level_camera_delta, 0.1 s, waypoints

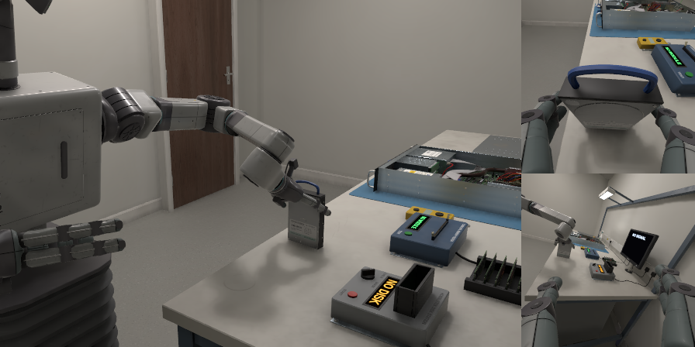R -214 256 558, 83 7 56, 54 -39 -75, 126, tips 0 -75 146, 12 74 147, -12 74 147. L 117 446 1180, 50 62 61, 77 0 -63, 119, tips 0 69 146, 12 -68 147, -12 -68 147. Camera 1358, 0 29 96, 100 0 0

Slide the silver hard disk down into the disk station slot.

R501501500 L500492502485500512499t500500500i500500500m500500500
